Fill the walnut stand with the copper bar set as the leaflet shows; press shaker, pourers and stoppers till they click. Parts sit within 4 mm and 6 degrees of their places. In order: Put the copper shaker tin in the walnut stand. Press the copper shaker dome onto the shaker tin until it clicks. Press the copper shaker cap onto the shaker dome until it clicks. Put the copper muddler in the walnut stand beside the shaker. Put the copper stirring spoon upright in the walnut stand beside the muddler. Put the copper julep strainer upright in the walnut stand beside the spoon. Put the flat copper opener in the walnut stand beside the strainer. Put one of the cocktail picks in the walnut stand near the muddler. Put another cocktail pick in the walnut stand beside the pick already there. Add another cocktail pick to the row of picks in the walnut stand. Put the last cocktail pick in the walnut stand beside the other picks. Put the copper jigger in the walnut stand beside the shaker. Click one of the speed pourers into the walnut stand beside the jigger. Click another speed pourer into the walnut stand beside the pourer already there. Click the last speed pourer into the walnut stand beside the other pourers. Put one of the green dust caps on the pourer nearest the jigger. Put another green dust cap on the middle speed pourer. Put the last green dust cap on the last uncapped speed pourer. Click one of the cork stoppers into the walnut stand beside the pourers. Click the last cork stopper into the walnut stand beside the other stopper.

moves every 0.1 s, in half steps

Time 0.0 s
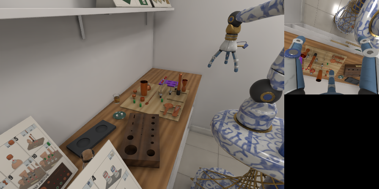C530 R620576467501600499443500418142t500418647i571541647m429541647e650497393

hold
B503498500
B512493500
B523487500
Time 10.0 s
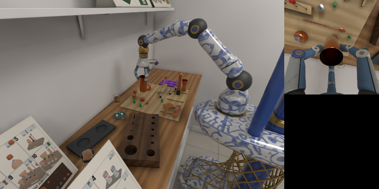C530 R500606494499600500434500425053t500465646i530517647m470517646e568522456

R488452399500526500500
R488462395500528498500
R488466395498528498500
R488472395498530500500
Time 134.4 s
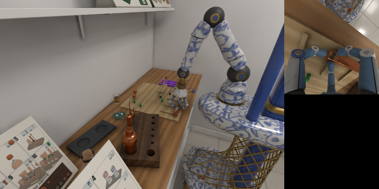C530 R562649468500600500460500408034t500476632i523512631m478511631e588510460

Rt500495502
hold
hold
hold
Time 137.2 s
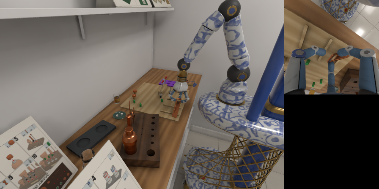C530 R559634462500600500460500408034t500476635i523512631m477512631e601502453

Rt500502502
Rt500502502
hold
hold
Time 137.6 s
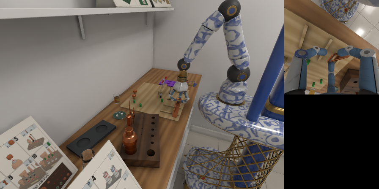C530 R559634462500600500460500408032t500478637i523512631m477512631e601502453

hold
Rt500505498
Rt500503501
Rt500503501
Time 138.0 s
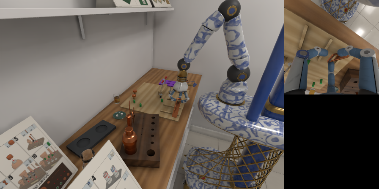C530 R559634462500600500460500408030t500482637i523512631m477512631e601502453

Rt500503501
Rt500504500
Rt500504500
Rt500504500
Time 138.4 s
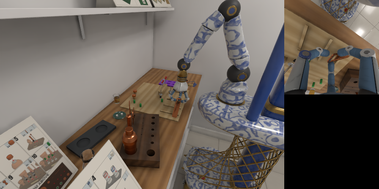C530 R559634462500600500460500408027t500486638i523512631m477512631e601502453

hold
hold
hold
Rt500505499
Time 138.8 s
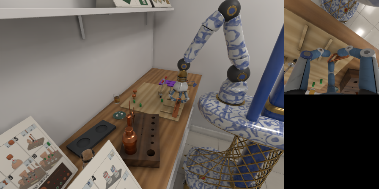C530 R559634462500600500460500408026t500488638i523512631m477512631e601502453

hold
Rt500505499
Rt500505499
Rt500505498
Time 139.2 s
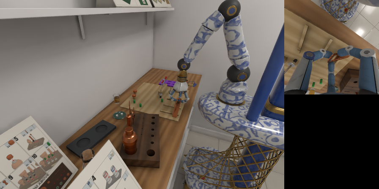C530 R559634462500600500460500408021t500495636i523512631m477512631e601502453

hold
hold
hold
hold
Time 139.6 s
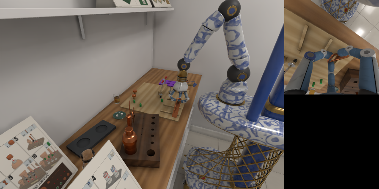C530 R559634462500600500460500408020t500497635i523512631m477512631e601502453

Rt500502499i502501499m498501499
Ri503503502m497503502
Rt500503498m497504502
Ri503502502m497503502
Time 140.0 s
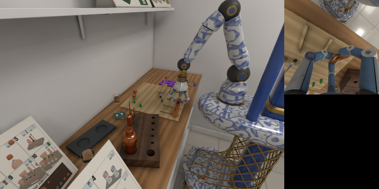C530 R559634462500600500460500408023t500499634i525514632m475515633e601502453

Rt500500499i502501502m498501502
Rt500499501
Rm499500501
R500500500t500499501i501501501m499500501
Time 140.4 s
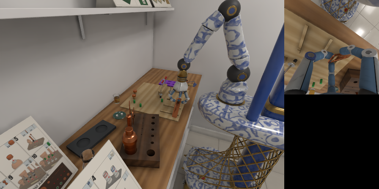C530 R559634462500600500460500408027t500498635i527515634m473515634e601502453

Rt500499500i501501501
Rt500499500m499501501
Rt500498500i501500501m499501501
Ri501500501m499501501
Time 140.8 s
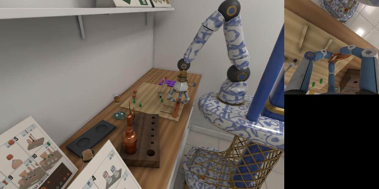C530 R559634462500600500460500408029t500496635i528516635m472516635e601502453

hold
R497494496t500501499i501501501m499500501
R497488492t500503498i501501501
R494480485t500504498m499500501
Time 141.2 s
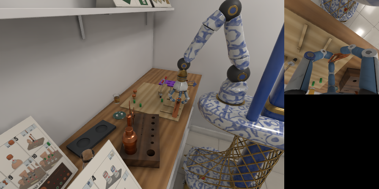C530 R559633460500600500460500408030t500497634i529516636m471516636e602502452

R491474479t500502499i501501501m499501501
R491472475m499501501
R488470471i501500501m499501501
R486472468i501500501m499501501
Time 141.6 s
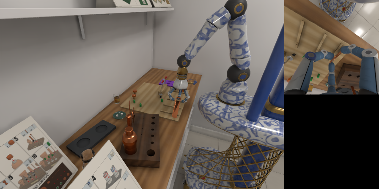C530 R556627455500600500460500408031t500498634i530517637m470517637e606500450

R485474466i501500501m499501501
R485482464i501501501m499501501
R485488466i501501501m499500501
R486492470i501501501m498500501
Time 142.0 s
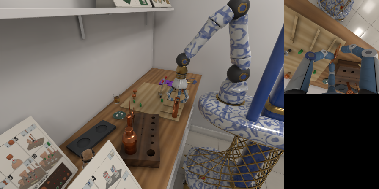C530 R553623448500600501460501408033t500498634i531518638m469518639e607500448

R489494475i501501501
R494496487i501501501m499501501
Ri501500501m499501501
Ri499499501m501500501
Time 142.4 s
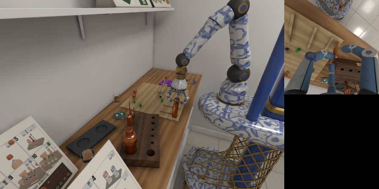C530 R552623445500600500460500408035t500498634i532519640m467518640e607500447

Ri499499501
Rt500489500i484491493m517491493
R499502496t500486499
R497506492t500487499
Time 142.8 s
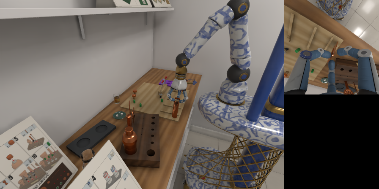C530 R552623445500600500460500408023t500490633i521512635m479512635e607500447

R495506491t500492499
R495506491
R497504490
R497504490
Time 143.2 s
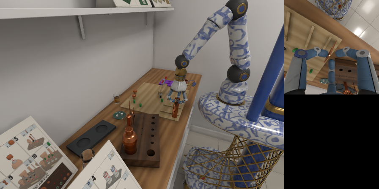C530 R551624443500600500460500408021t500482632i517509633m484509633e605500447

R495506491
R495506491
hold
hold
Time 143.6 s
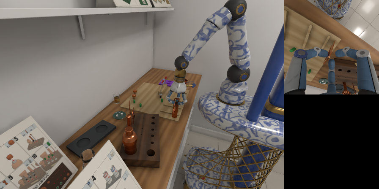C530 R550625441500600500460500408021t500482632i517509633m484509633e604501446

hold
R500500498t500504500i495497500m505497500
R497500496
R497500494t500504500i495497500m505497500
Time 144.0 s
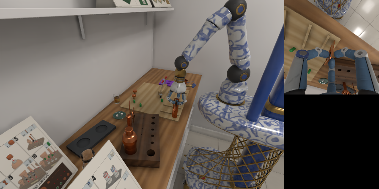C530 R550625441500600500460500408013t500485633i513507633m488507633e603501446

R497500494t500504500i495497499m505497499
R497500494t500504500i495497499m505497499
R497500494t500504500i495498500m505497500
R499500494t500502500i496498500m504497500
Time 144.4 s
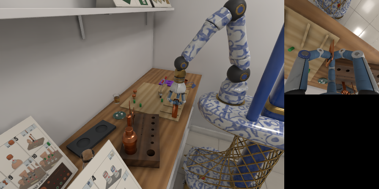C530 R549625440500600500460500408004t500488633i508505633m492505633e603501445

R499500496t500499500i496497500m499500500
R500500498t500502499i498498498m502498498
Rt500506496i495496494m507496494
Rt500509494i491495491m511494491
